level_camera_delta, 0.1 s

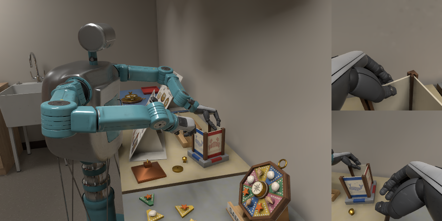R 46 396 917, -9 71 70, 99 0 13, 15, tips 15 32 124, 21 61 125, 4 62 126. L 229 494 1185, 33 81 -49, -90 11 -42, 0, tips 16 -41 124, 21 -54 126, 5 -53 125. Base. Camera 648, -1 32 95, 100 4 0

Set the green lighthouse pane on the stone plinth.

R500500500500500500501t500500500 L501500500t500501500i500499500m500499500
